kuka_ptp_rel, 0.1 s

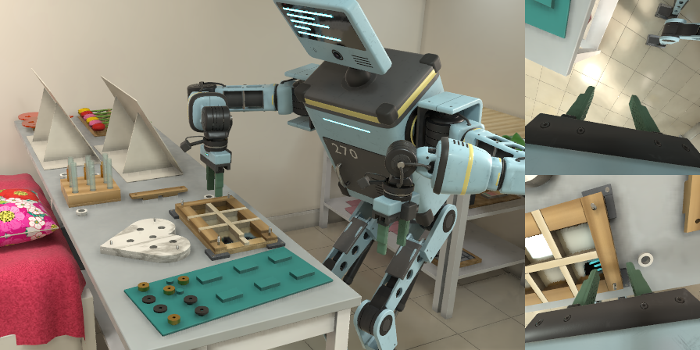R joints 116 54 -82 120 -94 93 -100, 455 -238 63, 1 0 -100, -25 -97 0, 48. L joints 118 77 -80 132 92 -94 -35, 385 335 87, 0 0 -100, -100 1 0, 62. Torso joints 305. Base. Camera 1507 1114 727, -63 -69 -34, -75 67 3

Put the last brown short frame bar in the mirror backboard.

R: PTP_REL {A1 -0.16, A2 2.66, A3 0.60, A4 -2.03, A5 0.71, A6 0.37, A7 -4.66}
L: PTP_REL {A1 0.01, A2 -0.06, A3 0.00, A4 -0.01, A5 0.00, A6 -0.03, A7 0.06}
L: GRIP(61.3)
